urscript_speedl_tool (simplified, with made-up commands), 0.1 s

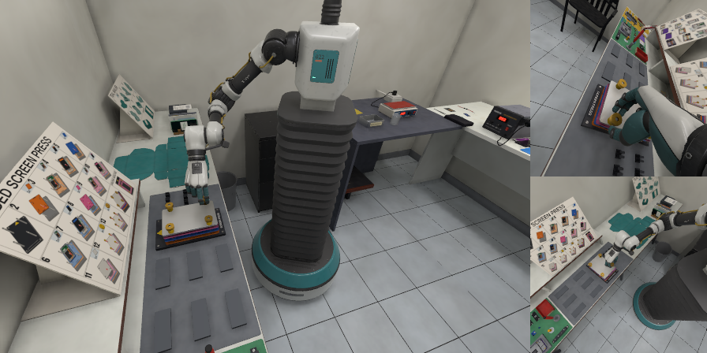R -205 612 685, 0 100 0, 14 0 -99, 28, tips 15 25 124, 24 68 126, 6 68 126, -10 40 66, -21 39 60. Base. Camera 702, 2 60 80, 100 -3 0

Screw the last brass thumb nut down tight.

speedl(in_tool([0.001, -0.001, 0.004, 0.00, 0.00, 0.00]), a=5)
rq_move(243)
set_thumb([0.000, 0.000, 0.000])
set_index([0.001, -0.011, -0.004])
set_middle([0.000, 0.016, -0.002])
set_ring([0.000, 0.000, 0.000])
set_little([0.000, 0.000, 0.000])
set_base([0.000, 0.000, 0.00])
